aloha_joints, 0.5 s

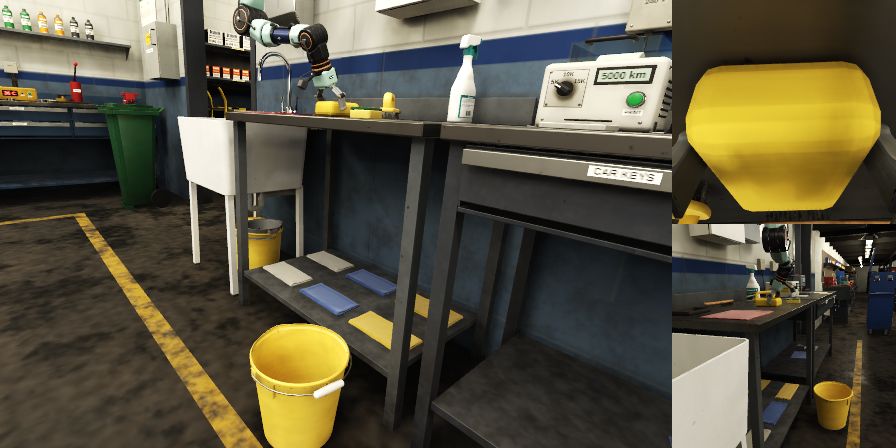R joints -11 -15 98 25 -80 -83, 237 142 924, 0 42 -91, -100 -1 0, 96. Torso joints 518. Base. Camera 1245 -729 905, -71 64 -28, 66 75 5
[-0.187, -0.258, 1.711, 0.429, -1.390, -1.454, 1.00, 0.518, 0.000, 0.000, 0.000]

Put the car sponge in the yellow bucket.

[-0.187, -0.259, 1.712, 0.429, -1.390, -1.454, 0.65, 0.518, 0.000, 0.000, 0.000]
